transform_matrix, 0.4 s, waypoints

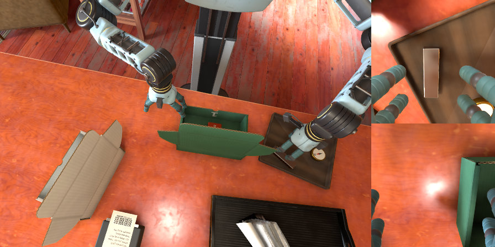R 435 -149 125, 1 0 -100, 0 100 0, 112, tips 19 -66 131, 19 66 131, -19 66 131, -19 -66 131. L 500 295 102, 0 0 -100, -79 61 0, 56, tips 19 36 131, 19 -37 131, -19 -37 131, -19 36 131. Base. Camera 743 -41 744, -39 -4 -92, -15 99 2
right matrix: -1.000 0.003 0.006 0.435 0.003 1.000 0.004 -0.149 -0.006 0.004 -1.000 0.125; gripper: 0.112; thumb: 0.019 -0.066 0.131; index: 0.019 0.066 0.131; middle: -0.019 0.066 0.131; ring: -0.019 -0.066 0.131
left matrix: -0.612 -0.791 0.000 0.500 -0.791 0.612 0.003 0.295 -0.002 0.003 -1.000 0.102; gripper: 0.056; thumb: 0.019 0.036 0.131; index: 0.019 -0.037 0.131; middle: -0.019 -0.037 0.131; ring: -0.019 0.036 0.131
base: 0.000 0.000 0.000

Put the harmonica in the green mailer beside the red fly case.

right matrix: -1.000 0.003 0.006 0.435 0.003 1.000 0.004 -0.149 -0.006 0.004 -1.000 0.124
left matrix: -0.612 -0.791 0.001 0.511 -0.791 0.612 0.003 0.312 -0.003 0.001 -1.000 0.049; gripper: 0.038; thumb: 0.019 0.026 0.131; index: 0.019 -0.025 0.131; middle: -0.019 -0.025 0.131; ring: -0.019 0.025 0.131
